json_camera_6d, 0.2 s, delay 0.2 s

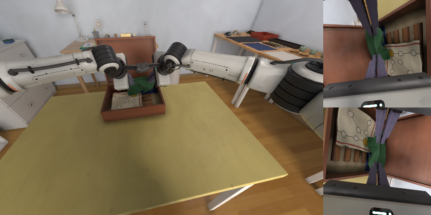R -59 -140 612, -40 7 91, -12 -99 3, 5. L -150 -128 599, 2 2 100, 12 99 -3, 4. Base. Head 0 42. Camera 432, 0 -74 -67
{"right": {"position": [-0.059, -0.140, 0.612], "rotation": [-0.909, 0.103, -0.404, -0.124, -0.992, 0.026], "gripper": 0.005}, "left": {"position": [-0.150, -0.128, 0.599], "rotation": [0.992, -0.124, -0.021, 0.123, 0.992, -0.027], "gripper": 0.004}, "base": [0.000, 0.000, 0.000], "head": [-0.001, 0.731]}

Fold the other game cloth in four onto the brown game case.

{"right": {"position": [-0.055, -0.111, 0.610], "rotation": [-0.912, 0.074, -0.403, -0.134, -0.983, 0.122], "gripper": 0.006}, "left": {"position": [-0.146, -0.100, 0.596], "rotation": [0.990, -0.138, -0.019, 0.135, 0.983, -0.127], "gripper": 0.000}, "base": [0.000, 0.000, 0.000], "head": [-0.001, 0.731]}
